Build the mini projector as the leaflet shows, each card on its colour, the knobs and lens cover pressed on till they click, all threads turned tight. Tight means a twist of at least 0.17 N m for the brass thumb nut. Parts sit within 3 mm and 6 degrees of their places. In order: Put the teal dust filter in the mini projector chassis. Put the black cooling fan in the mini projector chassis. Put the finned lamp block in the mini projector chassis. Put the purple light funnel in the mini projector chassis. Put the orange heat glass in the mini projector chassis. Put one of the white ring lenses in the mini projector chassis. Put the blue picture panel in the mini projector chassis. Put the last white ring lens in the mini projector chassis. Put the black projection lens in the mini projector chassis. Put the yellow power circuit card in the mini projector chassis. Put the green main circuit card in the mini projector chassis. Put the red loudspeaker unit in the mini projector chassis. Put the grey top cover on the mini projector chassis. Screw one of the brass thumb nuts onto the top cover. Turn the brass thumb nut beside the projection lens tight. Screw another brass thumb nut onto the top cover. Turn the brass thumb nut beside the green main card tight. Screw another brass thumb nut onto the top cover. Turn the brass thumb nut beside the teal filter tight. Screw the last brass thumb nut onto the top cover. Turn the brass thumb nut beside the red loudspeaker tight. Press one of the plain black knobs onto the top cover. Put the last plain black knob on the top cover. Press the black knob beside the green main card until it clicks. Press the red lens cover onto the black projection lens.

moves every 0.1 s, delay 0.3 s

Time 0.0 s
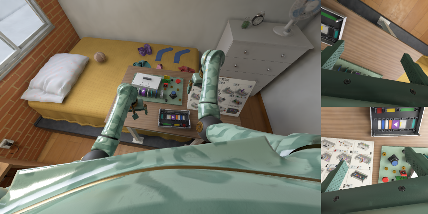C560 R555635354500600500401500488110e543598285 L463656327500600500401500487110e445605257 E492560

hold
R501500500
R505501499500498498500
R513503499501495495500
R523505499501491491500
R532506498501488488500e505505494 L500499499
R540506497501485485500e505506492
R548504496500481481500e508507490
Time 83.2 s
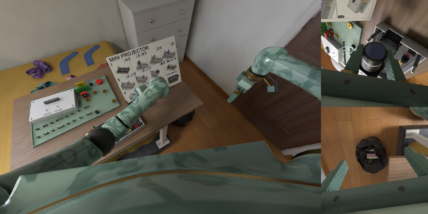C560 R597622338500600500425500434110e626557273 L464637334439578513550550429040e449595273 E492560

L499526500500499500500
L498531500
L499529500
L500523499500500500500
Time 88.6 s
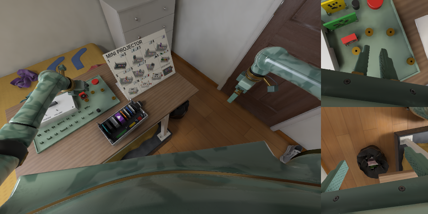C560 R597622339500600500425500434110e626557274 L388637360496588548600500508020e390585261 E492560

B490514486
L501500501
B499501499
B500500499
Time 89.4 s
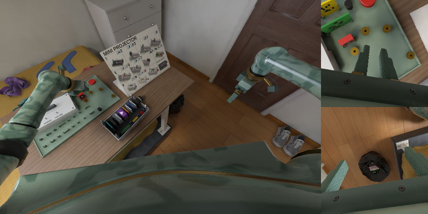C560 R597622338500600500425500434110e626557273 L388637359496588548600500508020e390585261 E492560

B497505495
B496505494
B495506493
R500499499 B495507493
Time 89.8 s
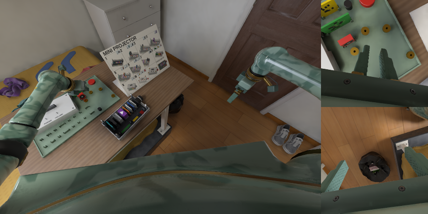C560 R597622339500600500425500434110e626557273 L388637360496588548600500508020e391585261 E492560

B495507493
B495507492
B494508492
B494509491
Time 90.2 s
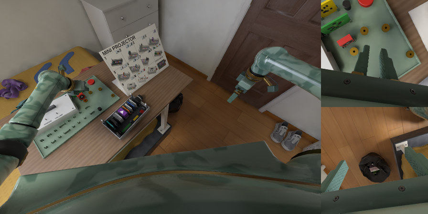C560 R597622339500600500425500434110e626557273 L388637360496588548600500508020e390585261 E492560

B494509491
B493509491
B493509491
B493509490
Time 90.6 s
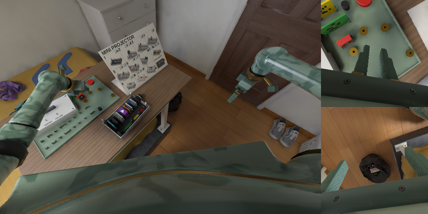C560 R597622338500600500425500434110e626557273 L388637359496588548600500508020e390585261 E492560

B494509490
B494509491
B494509491
B494509491
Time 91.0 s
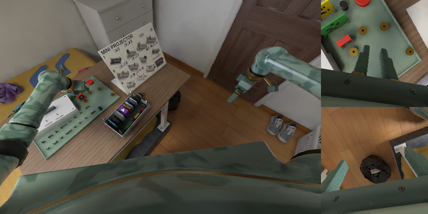C560 R597622339500600500425500434110e626557273 L388637360496588548600500508020e390585261 E492560

B494508491
B494508492
B494507492
B495507492
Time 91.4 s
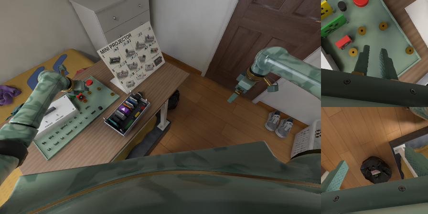C560 R597622338500600500425500434110e626557273 L388637359496588548600500508020e390585261 E492560

B495507493
B496506494
B496505494
B496505495
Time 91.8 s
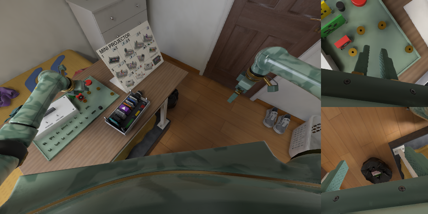C560 R597622339500600500425500434110e626557273 L388637360496588548600500508020e391585261 E492560

B497504496
B498503497
B498503497
hold
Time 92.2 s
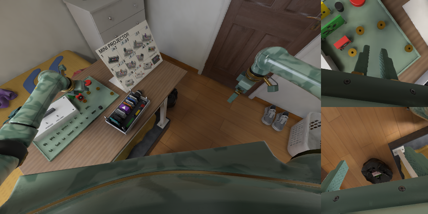C560 R597622338500600500425500434110e626557273 L388637359496588548600500508020e390585261 E492560

hold
hold
hold
hold
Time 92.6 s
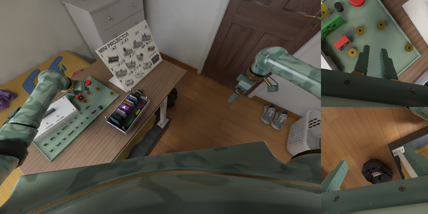C560 R597622338500600500425500434110e626557273 L388637359496588548600500508020e390585261 E492560

hold
hold
hold
hold
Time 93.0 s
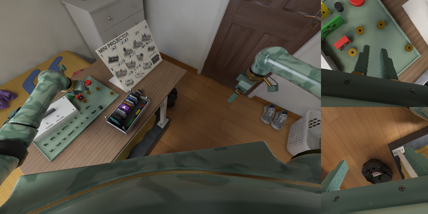C560 R597622338500600500425500434110e626557273 L388637359496588548600500508020e390585261 E492560

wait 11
L500499500
R500499500e501502500 Le498503500
Re502503500
Re502504500 L500499499e496507499
Re502504500 Le496508499
R500499499e503506500 Le495510500
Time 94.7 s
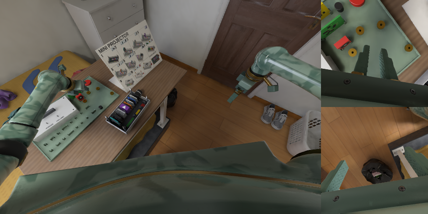C560 R597621338500600500425500434110e626557273 L388636360496588548600500508020e390584261 E492560

Re503507500 Le495511501
R500498500e503507501 Le494512501
Re503508501 Le494513501
Re503510501 Le493514501
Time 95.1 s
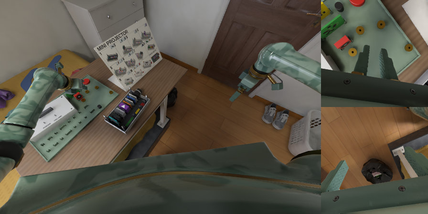C560 R597617337500600500425500434110e627555272 L388632358496588548600500508020e389584260 E492560

Re503510501 Le493514502
Re503510501 L500499500e493514502
Re503510501 Le493514503
Re503511502 Le493514503
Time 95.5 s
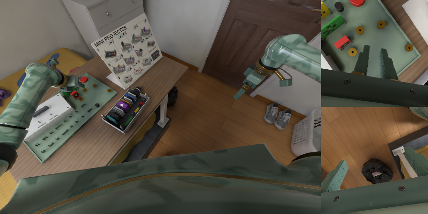C560 R597609335500600500425500434110e629551271 L388625356496588548600500508020e386582258 E492560

R500499500e503511502 Le492514503
Re503511502 Le492514504
Re502512502 L500499500e493515504
Re502513502 Le493514505
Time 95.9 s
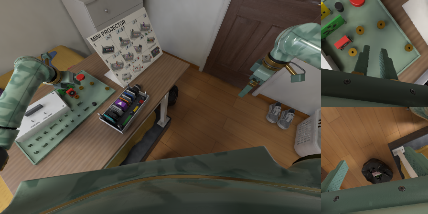C560 R597601333500600500425500434110e631547269 L388616354496588548600500508020e384579256 E492560

Re502513502 Le493514505
Re502513502 Le493514505
Re501513503 Le493514505
R500500500e501514503 Le493513506
